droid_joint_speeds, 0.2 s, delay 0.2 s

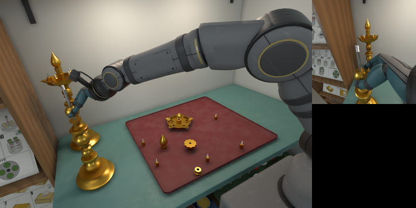R joints -64 31 -24 79 11 14 65, 498 479 1144, 9 76 -65, 99 -11 0, 21, tips 12 16 104, 12 59 105, 6 38 53. Torso joints 588. Base. Camera -24 417 1378, 82 -33 -47, -42 -90 -10

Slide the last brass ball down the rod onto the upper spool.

[0.00, 0.00, 0.00, 0.00, 0.00, 0.00, 0.00, 0.93, 0.000, -0.012, 0.005, -0.005, 0.015, 0.005, 0.000, 0.000, 0.000, 0.000, 0.000, 0.000, 0.00]
